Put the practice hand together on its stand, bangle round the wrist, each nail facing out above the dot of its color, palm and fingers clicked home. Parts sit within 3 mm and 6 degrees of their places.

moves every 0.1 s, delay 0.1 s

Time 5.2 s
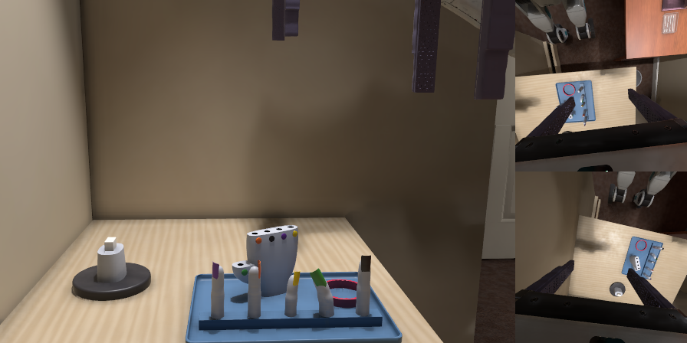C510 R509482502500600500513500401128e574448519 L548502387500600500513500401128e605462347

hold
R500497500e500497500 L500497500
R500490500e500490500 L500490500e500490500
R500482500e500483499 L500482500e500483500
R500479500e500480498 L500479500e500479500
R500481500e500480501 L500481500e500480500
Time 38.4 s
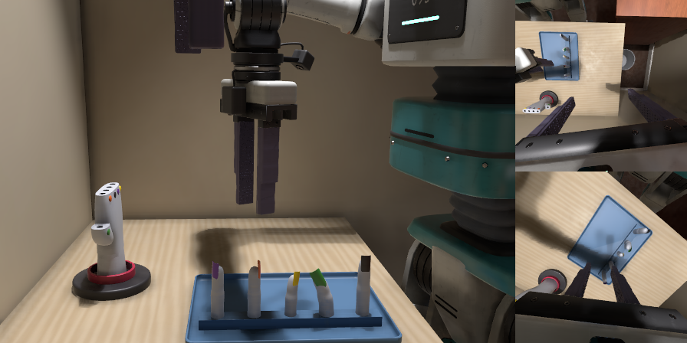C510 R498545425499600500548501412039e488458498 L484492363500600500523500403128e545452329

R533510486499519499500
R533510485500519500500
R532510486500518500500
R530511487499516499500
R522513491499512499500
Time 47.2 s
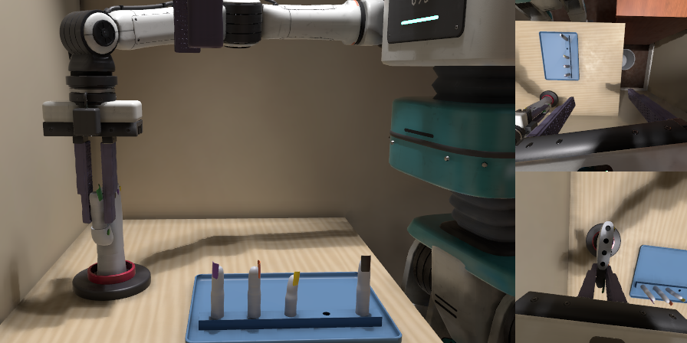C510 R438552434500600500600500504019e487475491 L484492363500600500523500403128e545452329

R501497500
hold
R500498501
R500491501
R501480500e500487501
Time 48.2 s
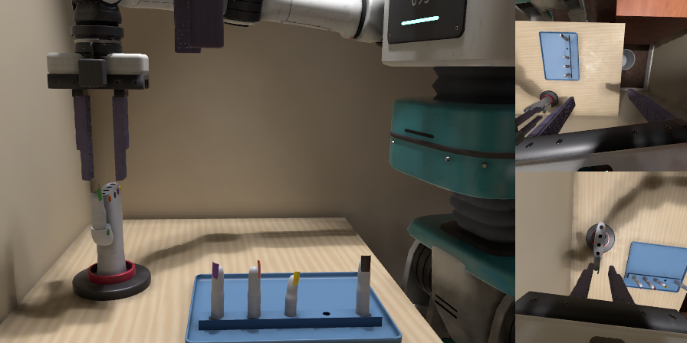C510 R443534432499600500600501504035e488464493 L484492363500600500523500403128e545452329

R548503483500499499500e500494504
R548510483
R547516483
R545522484500499499500
R543528485
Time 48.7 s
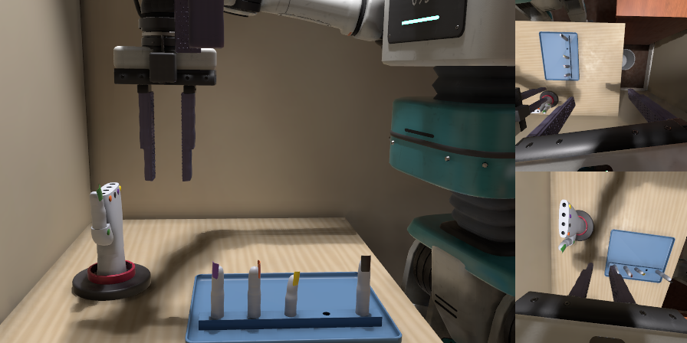C510 R469535423499600500600501504038e488461496 L484492363500600500523500403128e545452329

R541531485e500511487
R537530487e501509485
R534528488500499499500
R528523490
R518515494
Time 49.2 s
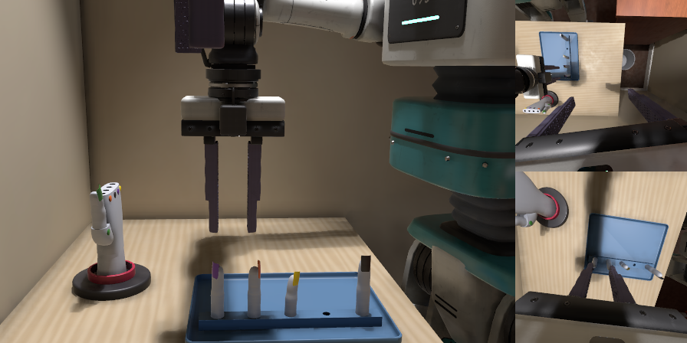C510 R491551416500600500600500506038e488467489 L484492363500600500523500403128e545452329

R509507497
hold
hold
R500500500
hold
R500503500
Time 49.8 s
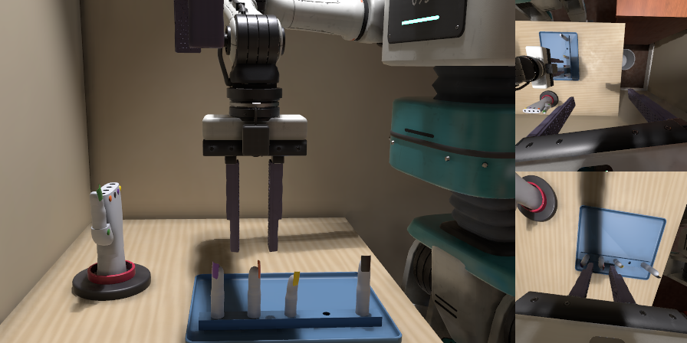C510 R496555414500600500600500506038e489469486 L484492363500600500523500403128e545452329

R500509500
R500518500
R500528500
R500533500e501516496
R500534500e502516495
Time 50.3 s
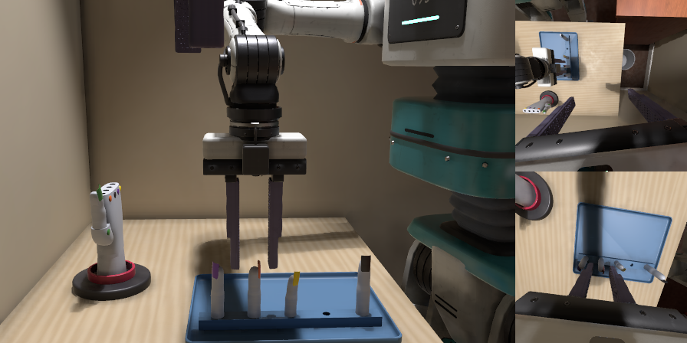C510 R496563414500600500600500506038e489474485 L484492363500600500523500403128e545452329

R500529500499500501500e501515497 Le500500500
R501521500
R500512500
hold
hold
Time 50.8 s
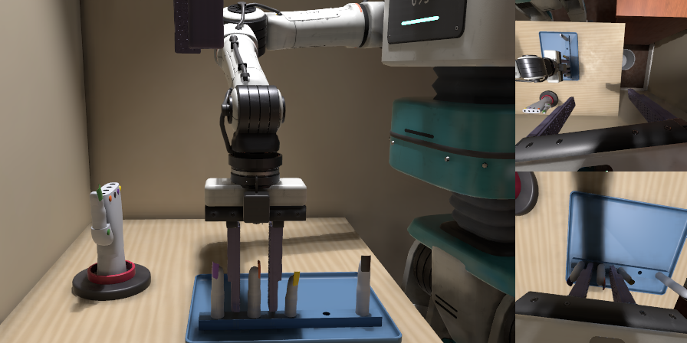C510 R496576414500600500600500506038e489481483 L484492363500600500523500403128e545452329

R500500500500500500461
hold
hold
hold
hold
hold
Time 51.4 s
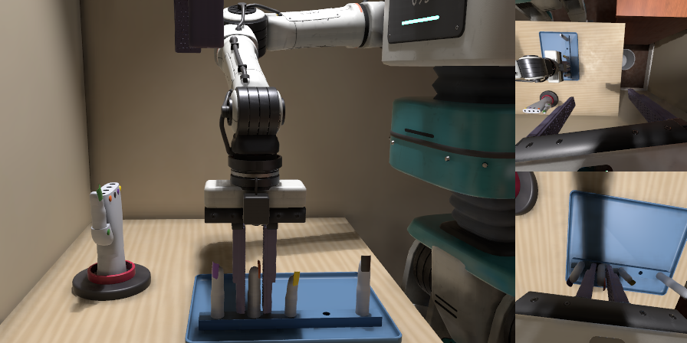C510 R496577414500600500600500506017e489481483 L484492363500600500523500403128e545452329

hold
hold
R500493500
R500484500
R498471501
R495460502
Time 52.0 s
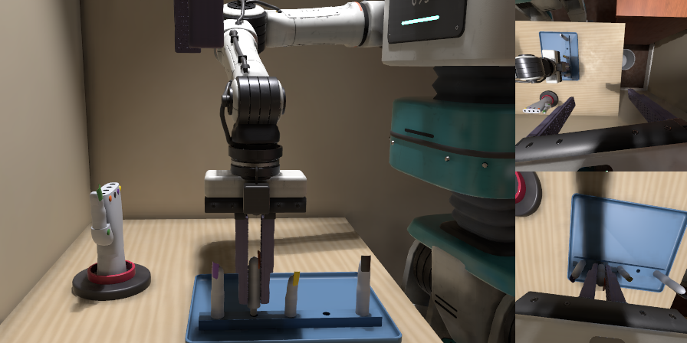C510 R496572414499600499600501506017e489479484 L484492363500600500523500403128e545452329

R487455507e498472511
R477456511
R469460514
R464464517
R461468519
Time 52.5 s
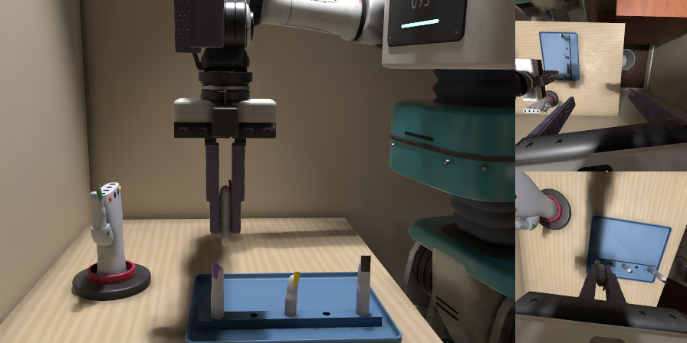C510 R484548419500600499600500506017e488467492 L484492363500600500523500403128e545452329

R458470519500501500500
R456474519e500490511
R455479521e500491508
R453484521e500496504
R453488522
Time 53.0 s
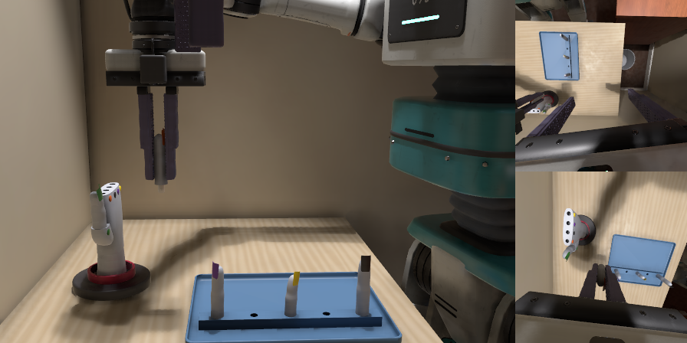C510 R460534430501600499600500505017e487461500 L484492363500600500523500403128e545452328

R455491521501501501500
R459494518
R471497513
R482499508500500501500
R492500503
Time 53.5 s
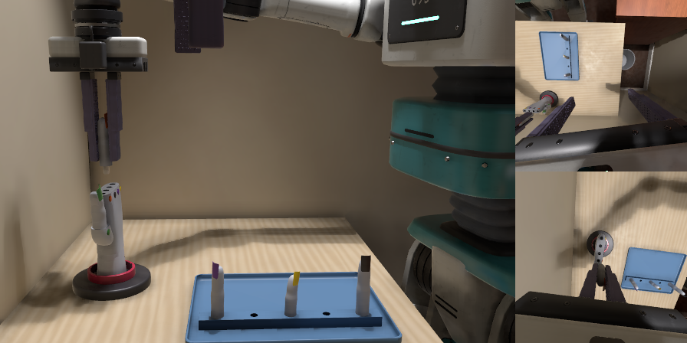C510 R440530439501600500600499504017e487463498 L484492363500600500523500403128e545452329

R498500501
R500500500
hold
R500501500
R500505500
R500510499
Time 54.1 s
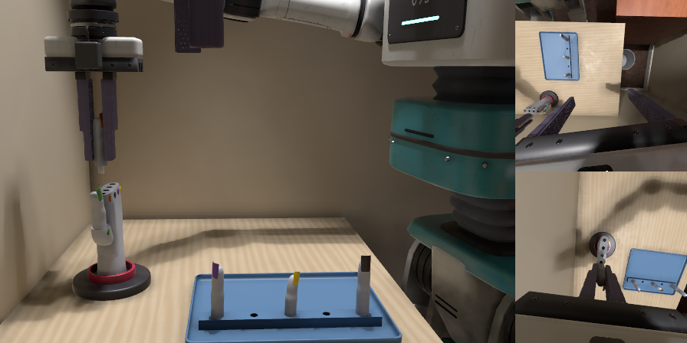C510 R438530440500600500600500505017e487463497 L484492363500600500523500403128e545452329

R500514500
R499515500
R499512500
R500508499e500501499
R500505500e500499500
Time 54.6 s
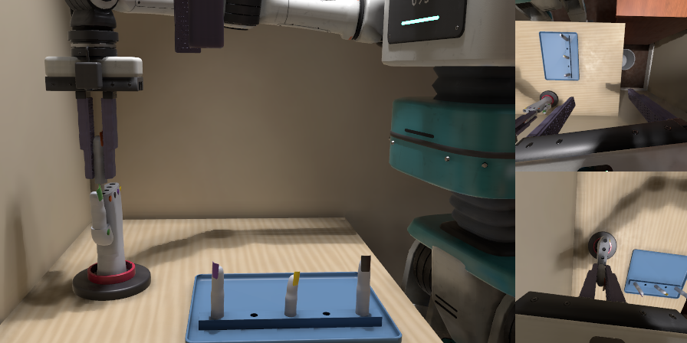C510 R438537440500600500600500504017e487467497 L484492363500600500523500403128e545452329

R500504499
R500505500
R500505500
hold
hold
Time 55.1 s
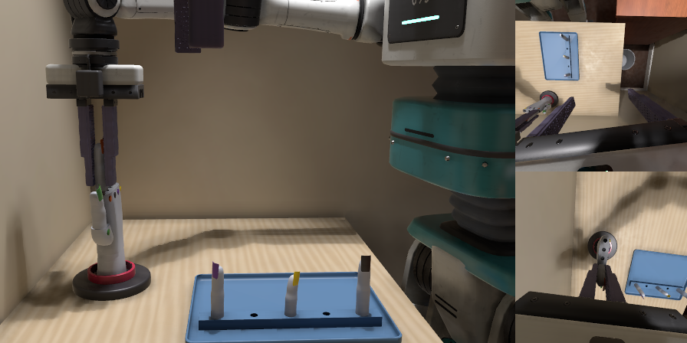C510 R438539440500600500600500505017e487467497 L484492363500600500523500403128e545452328

hold
R500503500
R500505500
R500507500
R500508500
R500511500
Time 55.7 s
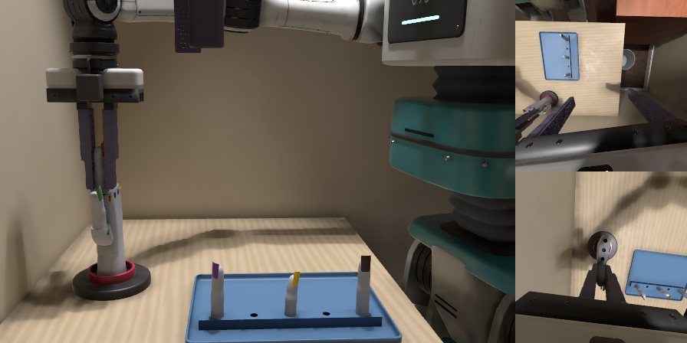C510 R438541440500600500600500505017e487468497 L484492363500600500523500403128e545452328

R500513500
R500513500
hold
R500509500
R500505500
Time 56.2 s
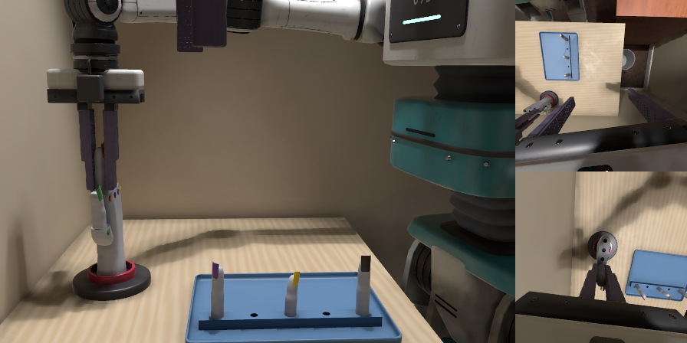C510 R438541440500600500600500504017e487468497 L485492363500600500523500403128e545452328

R500501500
R500497500
R500496500
hold
hold
R500496500500500500519
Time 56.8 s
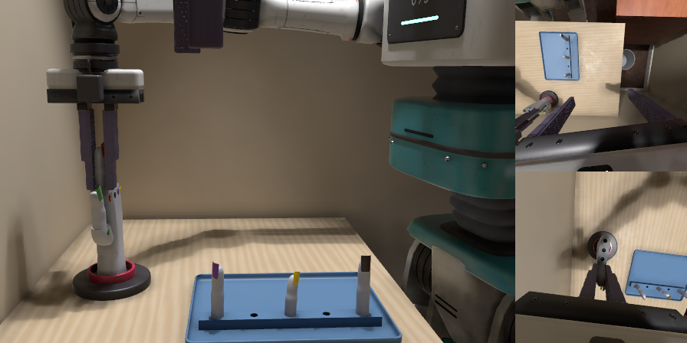C510 R438541440500600500600500504017e487468498 L484492363500600500523500403128e545452328

hold
hold
hold
hold
R500502500
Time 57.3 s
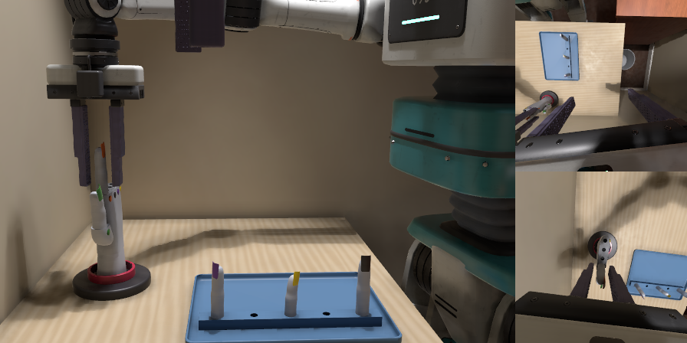C510 R438540440500600499600500504036e487468498 L484492363500600500523500403128e545452328

R500498500
R500492500
R500481500
R501469500e502483499
R506461499500503500500e503477500
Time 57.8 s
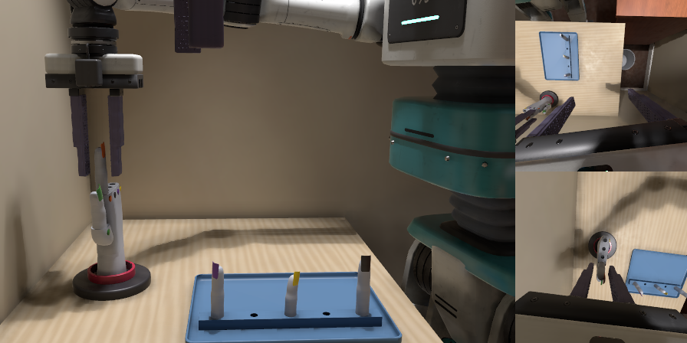C510 R438536440500600500600500504036e487466497 L484492363500600500523500403128e545452328

R514458496500506500500e504476503
R526466493500511500503
R539482490500516500500
R546497489500520499500
R548505488500521499500e502492510
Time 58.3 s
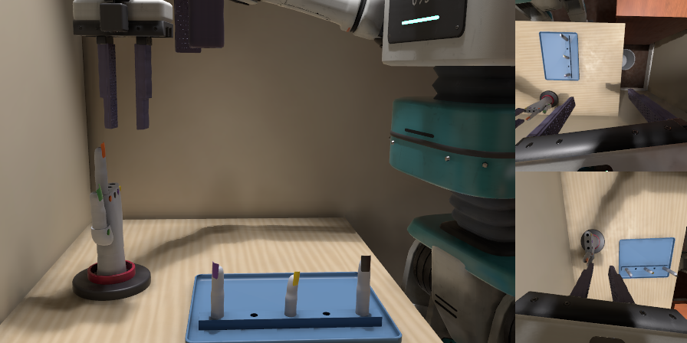C510 R452517437499600499599501484039e489455502 L484492363500600500523500403128e545452329

R549510488500521499500e502493505
R549512487500520499500e502494502
R548514488500520499500
R547516488500521499500
R546518488500521499500
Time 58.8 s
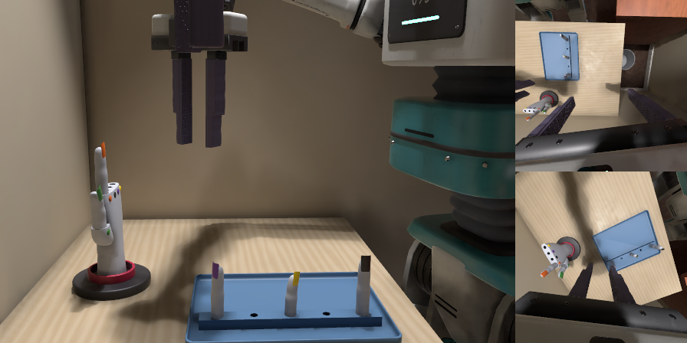C510 R479523430499600500585501447039e490451505 L484492363500600500523500403128e545452329

R545520488500521499500
R545522488499521499500e501499485
R544524489499521499500e502498482
R542525489500521499500
R542526489500521499500
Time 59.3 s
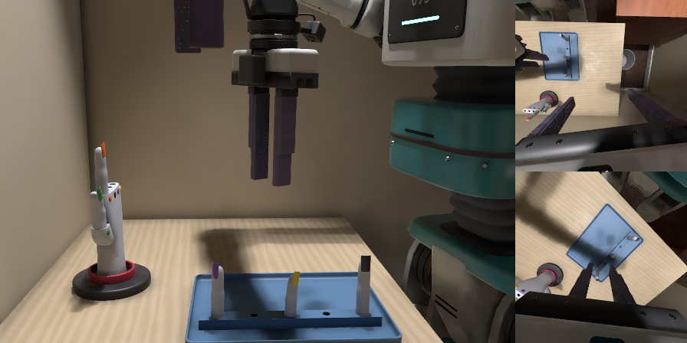C510 R504536424499600500557501418039e491450497 L484492363500600500523500403128e545452329

R541527489499520499500
R541527490499520499500
R540525490500520499500e507505469
R536523491500518500500
R528518493499514500500
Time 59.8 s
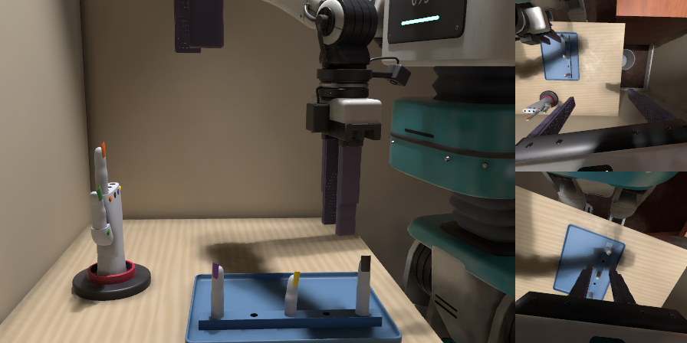C510 R526550418500600501522501402039e493453480 L484492363500600500523500403128e545452329

R518512495499509499500
R510506497500505499500
hold
hold
hold
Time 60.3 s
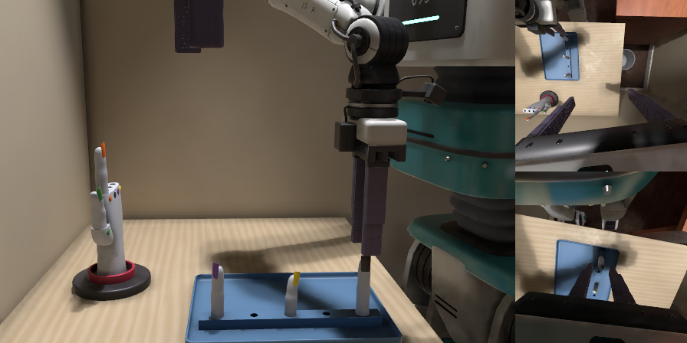C510 R534555416500600500509500400039e496455472 L484492363500600500523500403128e545452329

hold
R500506500
R500514500
R500523500
R501531500499501500500
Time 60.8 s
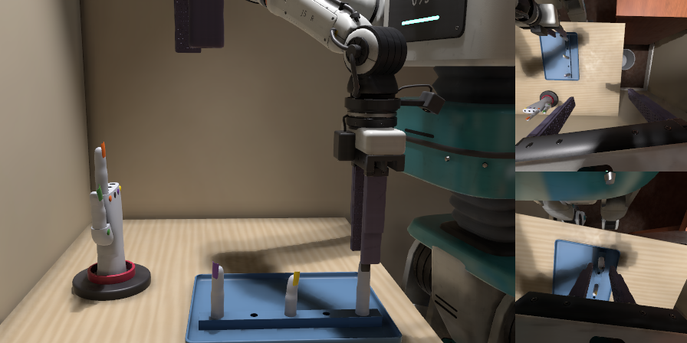C510 R533559416500600500510500400039e496457472 L484492363500600500523500403128e545452329

R501534500e501517491
R500532500
R500525500
R500516500e498516500
R500507500
